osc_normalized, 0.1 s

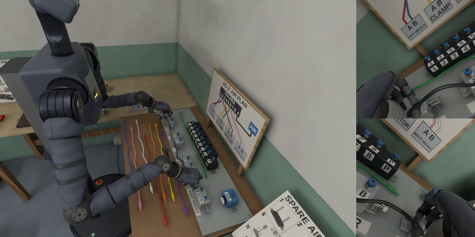R 505 -310 58, 18 -9 -98, 98 -5 19, 0, tips 17 35 106, 19 57 108, 7 45 63, -10 43 56, -22 42 51. L 454 137 103, 17 4 -98, -97 -18 -18, 0, tips 18 -35 106, 19 -55 108, 7 -45 63, -10 -43 56, -22 -42 51. Base. Camera 304 -762 843, 19 75 -63, 98 -21 4

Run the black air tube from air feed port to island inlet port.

[0.048, -0.027, 0.036, 0.107, 0.010, 0.000, 1.00, 0.000, 0.000, 0.000, 0.000, 0.000, 0.000, 0.000, 0.000, 0.000, 0.000, 0.000, 0.000, 0.000, 0.000, 0.000, 0.057, -0.112, 0.040, -0.105, 0.004, -0.022, 1.00, 0.000, 0.000, 0.000, 0.000, 0.000, 0.000, 0.000, 0.000, 0.000, 0.000, 0.000, 0.000, 0.000, 0.000, 0.000, 0.000, 0.000, 0.000]
